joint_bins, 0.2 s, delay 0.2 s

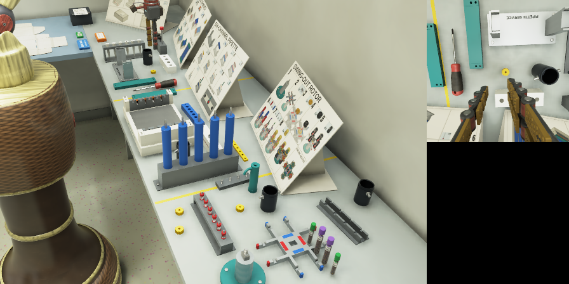R joints -37 44 25 61 -1 50 37, 610 440 160, 0 -1 -100, -2 100 -1, 35. Torso joints 340. Base. Camera 206 -1293 886, 31 75 -59, 93 -36 3

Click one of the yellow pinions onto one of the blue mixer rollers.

127 139 128 121 128 124 129 68 128 128 128 128
